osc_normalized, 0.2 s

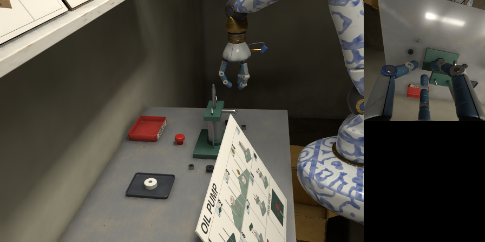R 470 -134 199, 1 0 -100, 13 99 0, 30, tips 0 -23 147, 20 11 147, -20 11 147. Base. Camera 116 1060 721, 38 -80 -47, -92 -40 -8

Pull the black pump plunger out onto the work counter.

[0.086, 0.206, 0.168, 0.003, 0.008, -0.098, 0.57, 0.000, 0.000, 0.000, 0.000, 0.000, 0.000, 0.000, 0.000, 0.000, 0.000, 0.000, 0.000]
